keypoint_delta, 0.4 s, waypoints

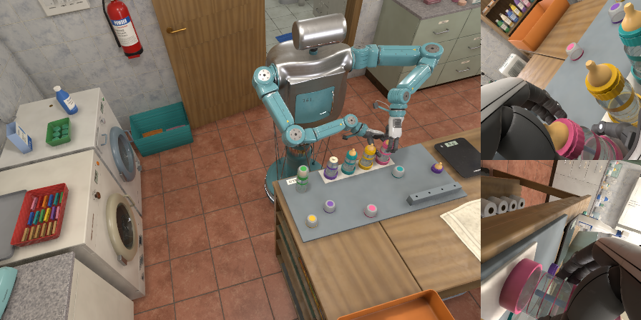R 581 1129 942, 36 47 -81, 91 1 41, 45, tips 15 16 125, 21 77 125, 3 76 125. L 580 1070 938, 0 100 1, 9 -1 100, 55, tips 15 -12 124, 21 -82 125, 4 -82 125. Base. Camera 2063, -7 76 64, 100 9 0

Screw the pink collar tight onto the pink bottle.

R500499500512501507486501494t502521496i500485497m500492498 L501499498438500481559499513t500500500i500500500m500500500 B500500500
